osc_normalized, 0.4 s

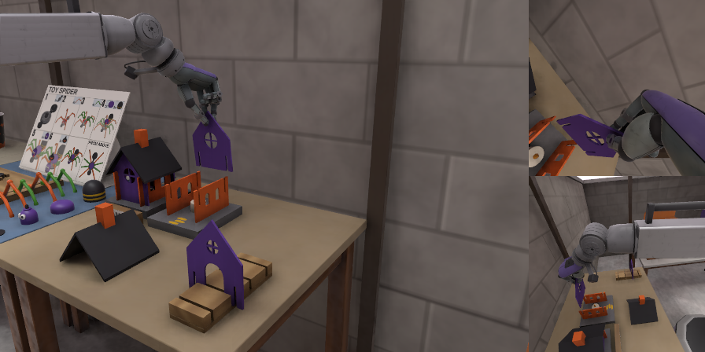R 784 -507 1018, -9 -36 -93, 93 -38 5, 0, tips 16 41 122, 20 56 121, 3 55 123, -8 31 78, -18 32 71. Base. Camera -149 -780 1192, 94 14 -31, 15 -99 -1

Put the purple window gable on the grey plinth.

[0.070, 0.035, -0.043, 0.019, 0.011, 0.005, 1.00, 0.000, 0.000, 0.000, 0.000, 0.000, 0.000, 0.000, 0.000, 0.000, 0.000, 0.000, 0.000, 0.000, 0.000, 0.000, 0.000, 0.000, 0.000]
